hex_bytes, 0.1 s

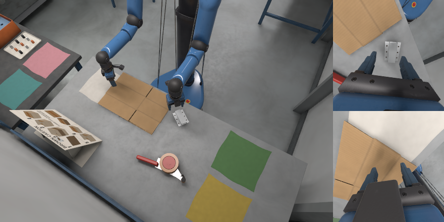R -406 1144 778, 0 100 0, -19 0 98, 67. L 0 1109 560, 0 100 0, 96 0 28, 66. Base. Camera 1239, -4 90 43, 100 5 0

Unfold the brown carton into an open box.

83B80A8127FF7FF8CC54D8097C383C7F580471E564800800800
